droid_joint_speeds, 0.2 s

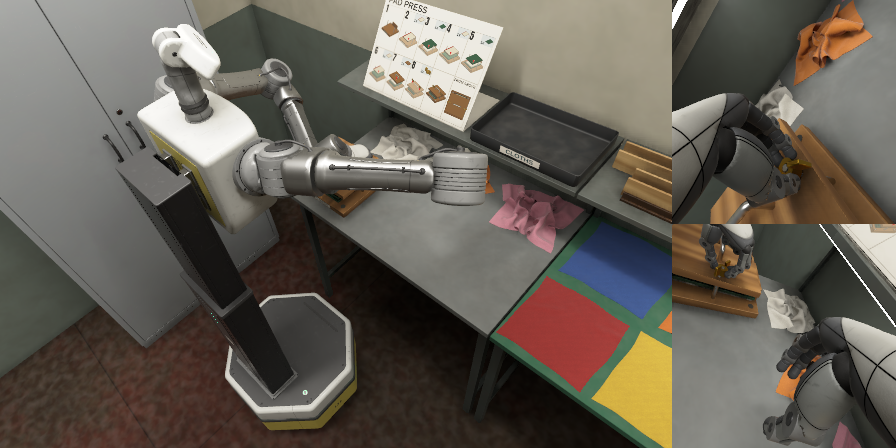R joints 75 84 -110 120 76 -13 1, 540 -335 978, 0 0 -100, 59 81 0, 54, tips 13 15 134, 25 86 136, 6 86 135, -11 87 131. L joints 68 21 -104 114 22 -94 105, 505 -32 909, 8 24 -97, -98 18 -4, 16, tips 16 -35 134, 26 -66 135, 7 -67 136, -11 -46 60. Torso joints 852. Base. Camera -288 -924 2050, 38 53 -76, 70 -70 -14

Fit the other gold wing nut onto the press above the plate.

[0.00, 0.00, 0.00, 0.00, 0.00, 0.00, 0.00, 0.48, 0.000, 0.000, 0.000, 0.000, 0.000, 0.000, 0.000, 0.000, 0.000, 0.000, 0.000, 0.000, -0.02, 0.00, -0.01, -0.02, -0.02, 0.02, 0.00, 0.99, 0.000, 0.000, 0.000, 0.000, 0.000, 0.000, 0.000, 0.000, 0.000, 0.000, 0.000, 0.000, 0.000, 0.000, 0.000, 0.00]
